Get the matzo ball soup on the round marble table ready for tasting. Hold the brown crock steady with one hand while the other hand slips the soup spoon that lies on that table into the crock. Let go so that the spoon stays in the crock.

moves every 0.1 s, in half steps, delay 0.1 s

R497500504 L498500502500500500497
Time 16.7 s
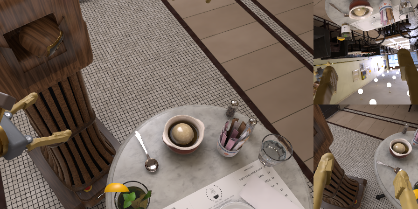C554 R445629334546552572571528435100e386547344 L532629446502548412599511508100e474646527

R499502504502504500500 L493504493500504502500
R503508508506510503497 L485512476500508502495
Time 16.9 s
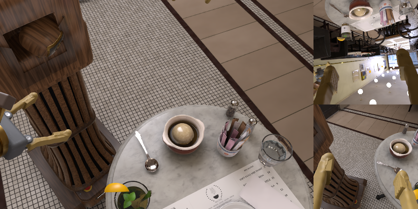C554 R445629334546552572570528435100e386547344 L531629445501548412599511508097e474646527

R508518513513518508500 L472526450499516504500
R514528518519526511497 L460540424499524508493
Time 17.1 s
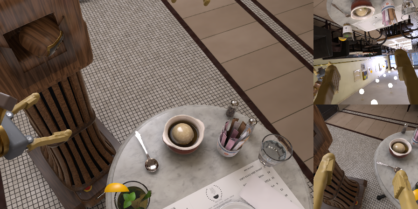C554 R446630335549551571567531432097e386547343 L530631442498548412599512504092e475645527

R517536522524532513500 L450554407500528512500e563472480
R521540523526538514500 L443562396504530517494e576464476
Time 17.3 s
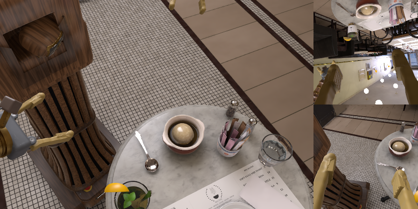C554 R447633337553548570560538429094e387548342 L526635434489548413599515496085e477644527

R521542523526538514500 L439564393508526519500
R521542523526540514496 L437566395511524522494
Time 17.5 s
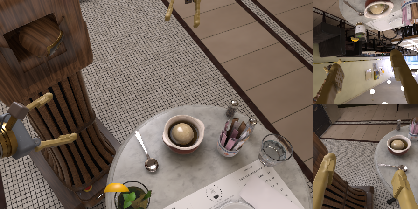C554 R449637339559544568550546426094e388550341 L521641425479548415597520488079e482642525

R519542521526540514500 L437570397517518524500
R518542518528540516497 L435572399521514527493
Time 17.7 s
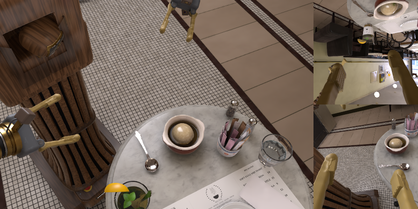C554 R451641340565542564539554425090e390551339 L516647415471550419595528483073e488637523

R518542518528538514500 L434574403527508526500
R518542516528538514500 L434578407533504525493
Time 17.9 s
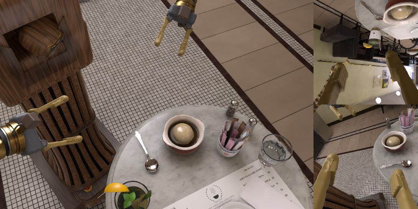C554 R453644342570540560528562426087e391553338 L511653406464553423591536482066e496630520

R518542516528540514500 L437582413540496519500
R518542516526540516495 L441584416542490516493
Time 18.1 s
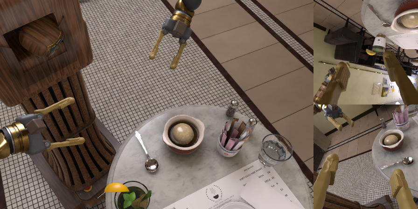C554 R455648343575538555517569429087e392556335 L506660398460559430589544486058e505620513

R516542516526540516500 L446584418545484508500e610330305
R514542514526538516500 L448584421544482502494e589318268
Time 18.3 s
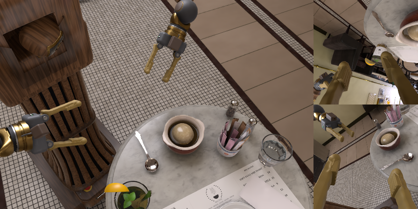C554 R457652344579537548506574433082e393558334 L501667391460566436587549495051e514608501

R515544512528538514500 L457580426543478492500e553318235
R513544512528538514496 L462576433542476485495e508336211
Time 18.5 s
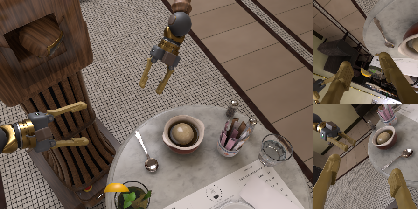C554 R458655345583537542495580440082e395560332 L498674384463574443587548506045e520592482

R511544511528538514500 L468570439539476479500
R510544513528540516497 L473566446536476472494
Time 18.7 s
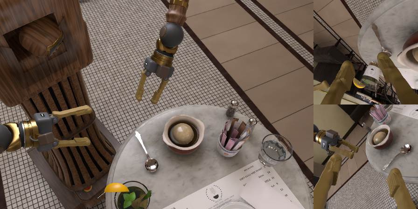C554 R460659345586537536485584448078e397563331 L495681379471582450589543518040e518578458

R510544513528540516500 L478562451531476466500
R508544513526540516500 L482558453527478461496
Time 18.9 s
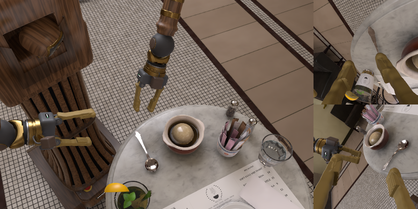C554 R461663346588539529476587457075e399566330 L493686374481588457590533528034e509570436

R509544511526538514500 L485552458523482461500
R507544511526538514496 L487546462519484460500
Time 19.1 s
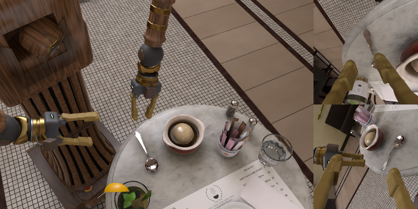C554 R462667347589540522468589467075e402569330 L492691370494593463592520535030e497567418

R507544511526538514500 L490536468515488466500
R507542511526536514500 L491526477510490471500
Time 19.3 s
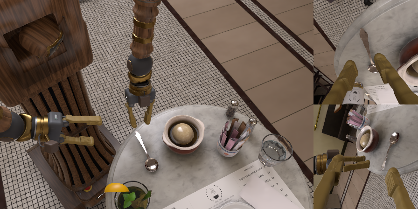C554 R463672347589543514460589481071e405573329 L491695367507595469592506540030e485568405

R505536511523532511500 L494514485505494480500
R503528510517524508500 L497506496501498490497
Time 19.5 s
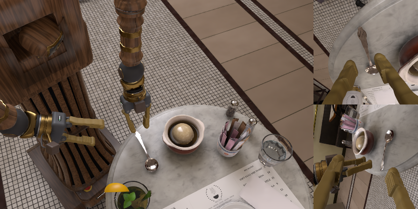C554 R463674348589545510456589489071e407575329 L491697365512595470591501541030e477569399

R501516508511516506500
hold
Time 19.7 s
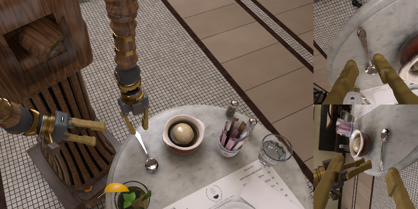C554 R463676348588546506454589495071e408577330 L491697365514595470591500541027e476570398

hold
R497500504
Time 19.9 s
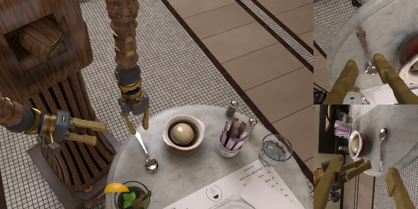C554 R463677348588547506453588497071e408577330 L491697365514594470591500541027e476570398

hold
hold
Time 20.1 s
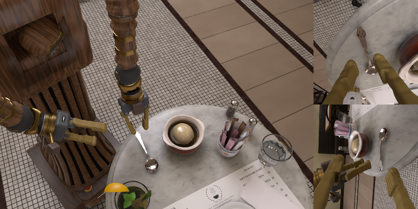C554 R463677348588547506453588497071e408577330 L491697365514595470591500541027e476570398

hold
hold
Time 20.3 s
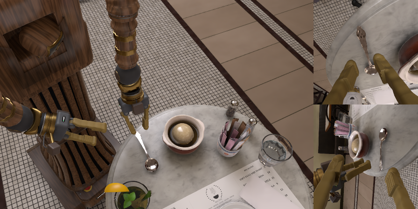C554 R463677348588547506453588497071e408577330 L491697365514595470591500541027e476570398

hold
hold
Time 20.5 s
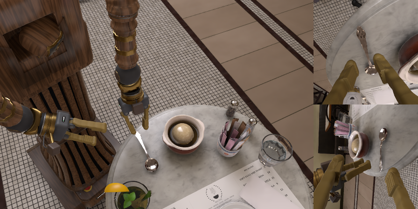C554 R463677348588547506453588497071e408577330 L491697365514595470591500541027e476569398

R497498506 L496498503
R497498508
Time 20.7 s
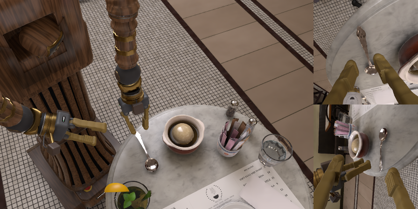C554 R463677348588547506453588497071e408577330 L491697365514595470591500541027e476569398

hold
hold
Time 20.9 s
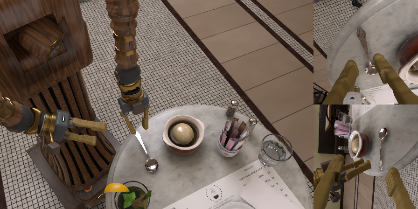C554 R463677349588547506453588497071e408577330 L491697365514595470591500541027e476569398

hold
L501512496
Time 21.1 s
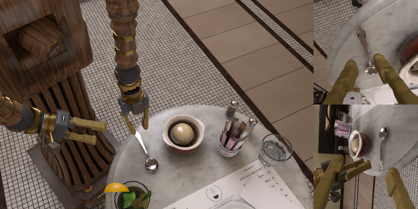C554 R463677349588547506453588497071e408577330 L491697365514595470591500541027e476569398

L503528490500500500497e528546486
L507550481e539568479
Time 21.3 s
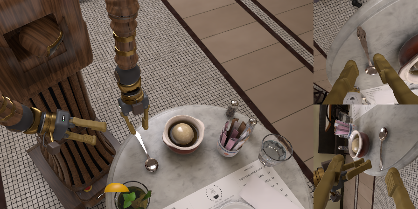C554 R463676349588547506453588497071e408577330 L491698365514595470591500541027e477571398

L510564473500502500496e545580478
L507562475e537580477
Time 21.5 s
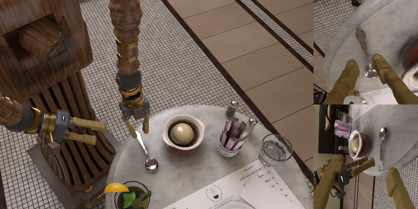C554 R463677349588547506453588497071e408577330 L492704362513595471591500541023e480576396

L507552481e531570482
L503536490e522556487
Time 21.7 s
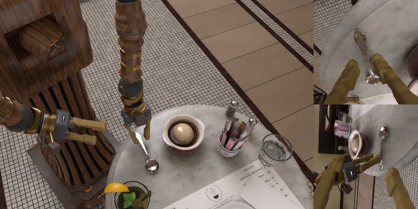C554 R463677349588547506453588497071e408577330 L493710360513595471592500540023e482581395

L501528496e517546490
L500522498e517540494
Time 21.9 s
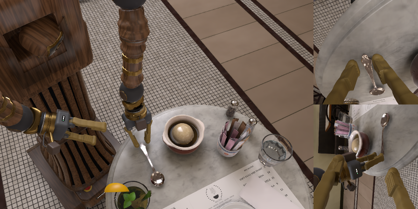C554 R463677349588547506453588497071e408577330 L493711359513595471592500540023e484584394

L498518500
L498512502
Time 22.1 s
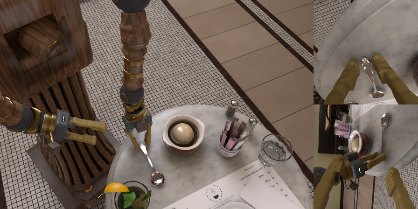C554 R463677349588547506453588497071e408577330 L493713359513595470592500540023e485586394

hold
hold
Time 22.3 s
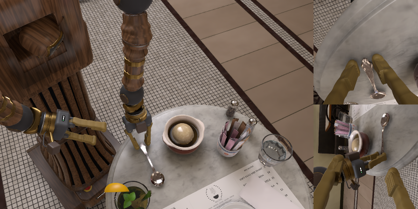C554 R463676349588547506453588497071e408577330 L493713359513594470592500540023e486586395

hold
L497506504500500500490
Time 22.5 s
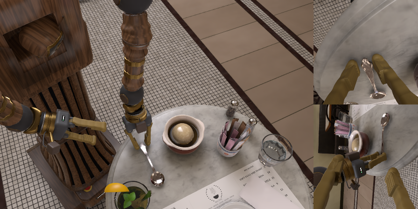C554 R463676349588547506453588497071e408577330 L493713359513595470592500540023e486586395

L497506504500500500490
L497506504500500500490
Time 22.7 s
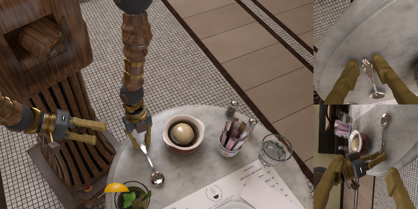C554 R463676349588547506453588497071e408577330 L493713359513595470592500540013e486587395

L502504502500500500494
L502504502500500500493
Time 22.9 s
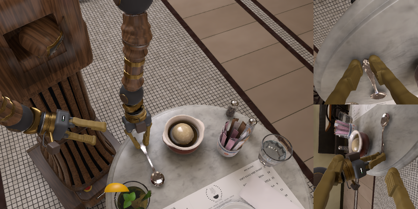C554 R463677349588547506453588497071e408577330 L493714359513595470592500540002e486587395

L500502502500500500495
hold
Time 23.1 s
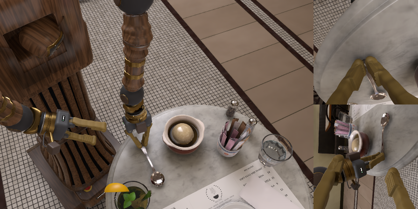C554 R463677349588547506453588497071e408577330 L493714359513595470592500540001e486587395

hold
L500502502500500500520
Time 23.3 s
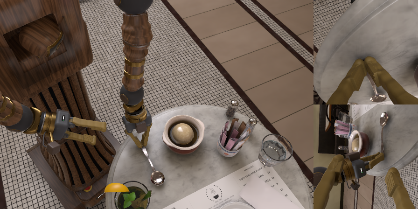C554 R463676349588547506453588497071e408577330 L493714359513595470592500540000e486587395

L500496500
L503484496e500504498
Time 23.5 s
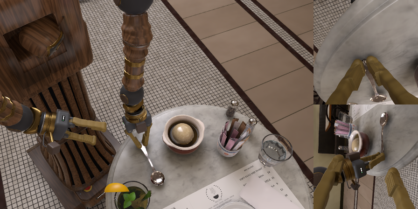C554 R463676349588547506453588497071e408577330 L492713359512595470592500540018e486586395

L511474491e498496500
L514468472500498500500e489496494
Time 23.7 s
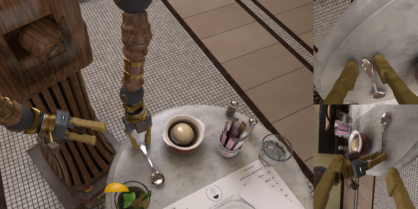C554 R463677349588547506453588497071e408577330 L494712358513595470592500540026e486585395

L518472454e472502482
L519480450
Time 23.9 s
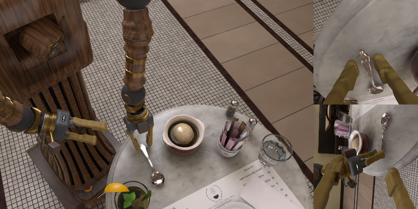C554 R463677349588547506453588497071e408577330 L495709355513595471591500541026e485583395

L518488458
L511494477
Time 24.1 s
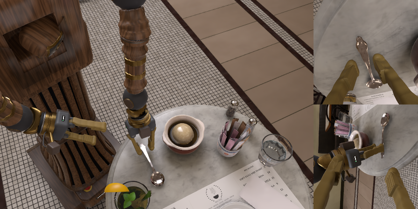C554 R463677349588547506453588497071e408577330 L497708350513595471591500541026e482583394

hold
hold
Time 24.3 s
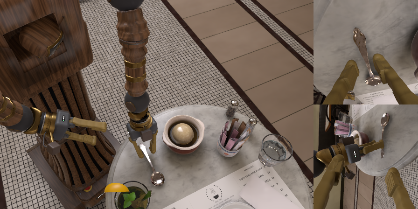C554 R463677349588547506453588497071e408577330 L498708349513595471591500541026e481583393

hold
hold
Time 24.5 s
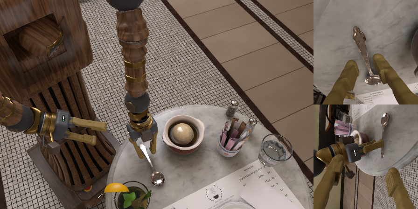C554 R463677349588547506453588497071e408577330 L498708349513595471591500541026e481583393

hold
hold
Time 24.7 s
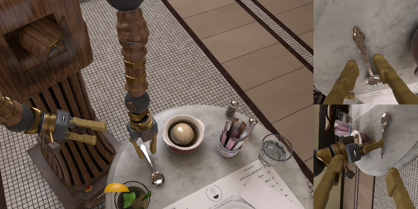C554 R463677349588547506453588497071e408577330 L498708349513595471591500541026e481583393

L499500506
hold
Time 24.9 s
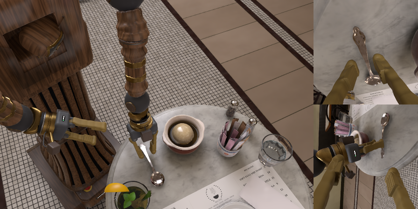C554 R463677349588547506453588497071e408577330 L498708349513595471591500541026e481583393

hold
hold
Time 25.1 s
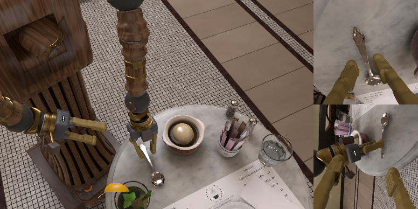C554 R463677349588547506453588497071e408577330 L498708349513595471591500541026e481583393

L500510500
L503520496
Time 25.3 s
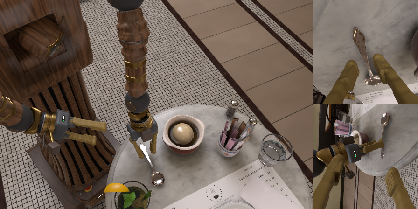C554 R463677349588547506453588497071e408577330 L498708349513595471591500541026e482584393

L503526494
L503524494498498500500
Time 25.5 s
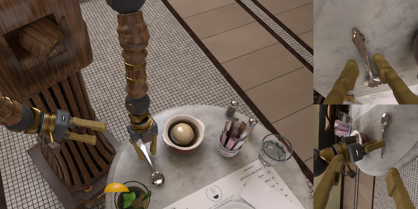C554 R463677349588547506453588497071e408577330 L498711348513595471591500541026e482586392

L500522498
L500518500
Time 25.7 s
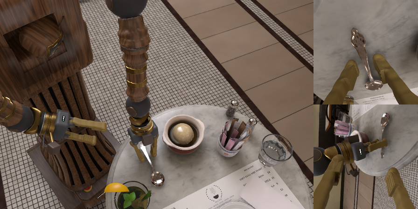C554 R463677349588547506453588497071e408577330 L498713347513595470591500541026e482588392

hold
L499508504500500500490
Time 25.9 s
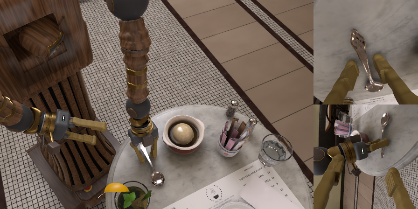C554 R463676349588547506453588497071e408577330 L498713347513594470591500541026e483589392

L499508504500500500490
L497508504500500500490
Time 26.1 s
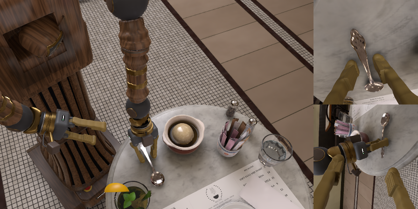C554 R463676349588547506453588497071e408577330 L499713347513595470591500541015e483589392

L498506502500500500485
hold
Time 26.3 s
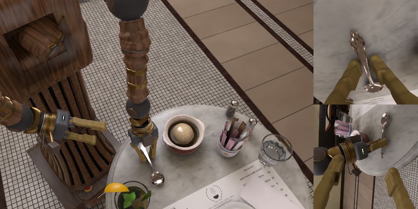C554 R463676349588547506453588497071e408577330 L498713347513595470591500541011e483589392

hold
hold
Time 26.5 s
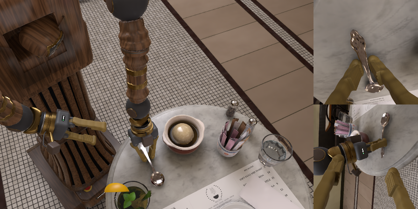C554 R463676349588547506453588497071e408577330 L498713347513595470591500541010e482589392

hold
hold
